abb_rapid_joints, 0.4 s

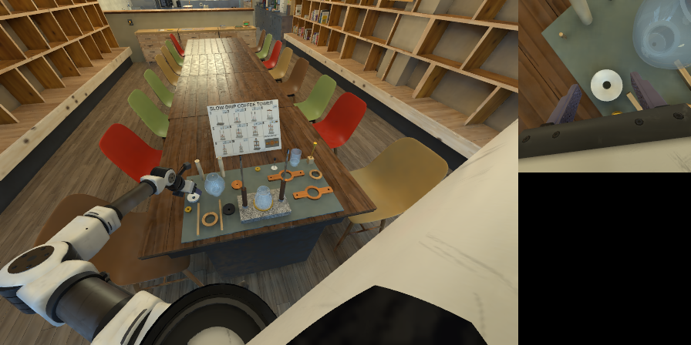R joints -45 84 107 88 95 47 0, 853 -48 790, 30 -30 -91, -70 -72 0, 76. Torso joints 671. Base. Head -32 46. Camera 238 -42 1463, 59 -37 -72, -53 -85 0
MoveAbsJ [-45.3,84.2,107.4,87.6,95.0,47.4,0.4], vmax, fine, tool0;
g_MoveTo 76.4;
Set_torso [670.8];
Set_base [0.0,0.0,0.0];
Set_head [-31.9,46.2];

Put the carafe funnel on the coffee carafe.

MoveAbsJ [-44.3,81.2,109.4,84.7,96.7,45.0,1.4], vmax, fine, tool0;
